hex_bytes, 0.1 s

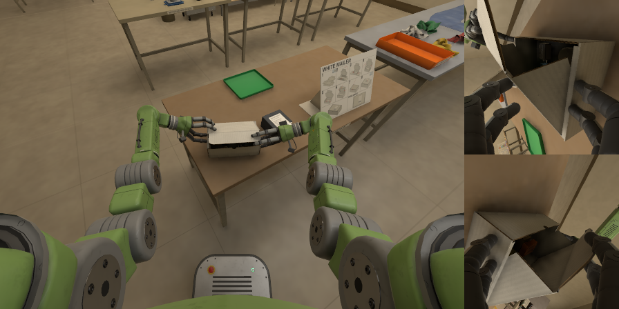R 123 622 506, -90 43 -2, -36 -78 -51, 112, tips 19 -64 149, 18 63 149, -18 62 150, -18 -71 147. L -110 619 558, 85 51 15, -51 86 -3, 78, tips 19 49 148, 18 -45 149, -18 -37 148, -18 46 148. Base. Head 0 55. Camera 738, 0 82 57, 100 0 0

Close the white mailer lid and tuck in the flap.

80A7F78127E37F07DA2DD8008008008008008008008008008007F47FC8027F980B82F8048033E580080080080081A807800813801800800800800800800800800
